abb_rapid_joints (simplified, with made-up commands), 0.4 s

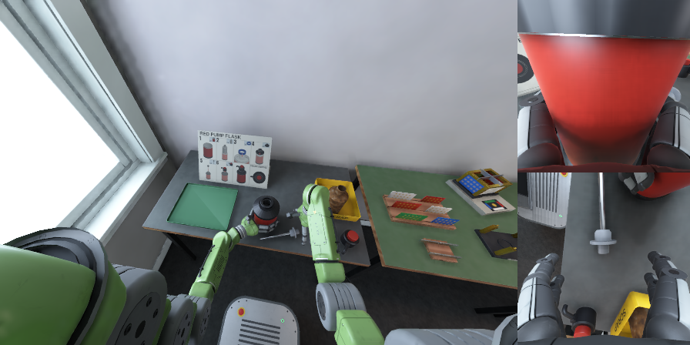R joints -9 -8 40 71 134 129 125, 476 -133 86, -1 0 -100, 95 30 0, 126, tips 19 -73 147, 18 73 147, -18 73 147, -18 -73 147. L joints 2 -3 -4 70 121 -56 -15, 525 31 58, 71 -70 -12, -70 -71 0, 97, tips 18 59 147, 18 -55 147, -18 -56 147, -18 56 147. Torso joints 769. Base. Camera 109 13 853, 65 10 -75, 16 -99 0
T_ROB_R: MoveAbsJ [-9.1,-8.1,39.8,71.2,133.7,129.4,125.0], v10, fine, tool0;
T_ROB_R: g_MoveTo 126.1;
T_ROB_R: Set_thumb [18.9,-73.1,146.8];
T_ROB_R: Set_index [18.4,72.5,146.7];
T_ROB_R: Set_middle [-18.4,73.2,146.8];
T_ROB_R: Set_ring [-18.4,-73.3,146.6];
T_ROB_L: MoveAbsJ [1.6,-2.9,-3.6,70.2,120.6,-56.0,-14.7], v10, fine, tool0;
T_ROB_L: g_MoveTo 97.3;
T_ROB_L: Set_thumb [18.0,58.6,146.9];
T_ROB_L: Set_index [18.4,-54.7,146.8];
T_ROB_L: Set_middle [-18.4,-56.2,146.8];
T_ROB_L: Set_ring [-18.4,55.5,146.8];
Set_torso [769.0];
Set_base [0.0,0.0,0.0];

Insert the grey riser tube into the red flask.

T_ROB_R: MoveAbsJ [-9.1,-7.6,37.9,71.2,135.2,126.9,126.7], v20, fine, tool0;
T_ROB_R: g_MoveTo 119.0;
T_ROB_R: Set_thumb [18.9,-65.1,146.8];
T_ROB_R: Set_index [18.4,64.5,146.7];
T_ROB_R: Set_middle [-18.4,65.2,146.8];
T_ROB_R: Set_ring [-18.4,-64.8,146.6];
T_ROB_L: MoveAbsJ [1.5,-2.7,-3.7,70.0,120.4,-55.7,-14.7], v10, fine, tool0;
T_ROB_L: g_MoveTo 81.7;
T_ROB_L: Set_thumb [18.0,29.0,147.9];
T_ROB_L: Set_index [18.4,-8.6,140.8];
T_ROB_L: Set_middle [-18.4,-7.7,140.8];
T_ROB_L: Set_ring [-18.4,9.0,141.3];
Set_base [-0.1,0.1,0.0];
